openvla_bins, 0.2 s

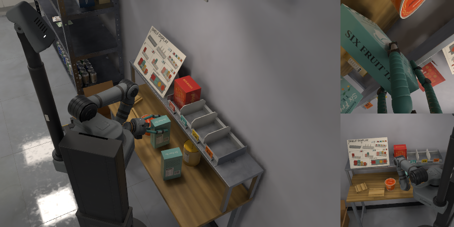R -48 70 1883, 82 -3 57, -47 -62 63, 86. Base. Camera 1512, 4 -73 -68

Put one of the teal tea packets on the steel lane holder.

119 112 107 128 128 128 166 128 128 128
